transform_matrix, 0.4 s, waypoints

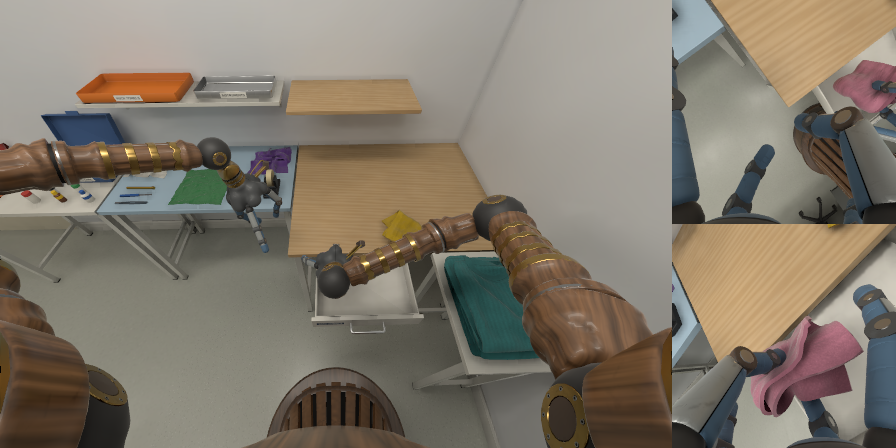R 563 0 867, 66 -2 -75, -75 2 -66, 8, tips 0 -10 178, 116 0 177, 0 18 179, -115 0 177. L 662 244 989, 5 -26 -97, 20 -94 26, 44, tips 0 32 179, 146 0 158, 0 -32 179, -146 0 157. Base. Head 0 52. Camera 112 2 1659, 61 0 -79, 0 -100 0
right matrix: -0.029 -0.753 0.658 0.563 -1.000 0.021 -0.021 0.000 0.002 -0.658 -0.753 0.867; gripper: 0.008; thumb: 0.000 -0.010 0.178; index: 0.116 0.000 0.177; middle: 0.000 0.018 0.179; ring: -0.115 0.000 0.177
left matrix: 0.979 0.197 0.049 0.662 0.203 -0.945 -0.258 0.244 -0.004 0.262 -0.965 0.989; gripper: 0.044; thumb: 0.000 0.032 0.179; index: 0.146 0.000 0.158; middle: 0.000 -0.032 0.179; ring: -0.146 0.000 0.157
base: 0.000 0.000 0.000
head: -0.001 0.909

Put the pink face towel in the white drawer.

right matrix: -0.030 -0.790 0.613 0.556 -1.000 0.023 -0.019 -0.004 0.001 -0.613 -0.790 0.820; gripper: 0.000; thumb: 0.000 0.018 0.159; index: 0.115 0.000 0.177; middle: 0.000 -0.022 0.150; ring: -0.116 0.000 0.177
left matrix: 0.979 0.197 0.049 0.662 0.203 -0.945 -0.257 0.244 -0.004 0.261 -0.965 0.989; index: 0.147 0.000 0.157; ring: -0.145 0.000 0.158
head: 0.000 0.909
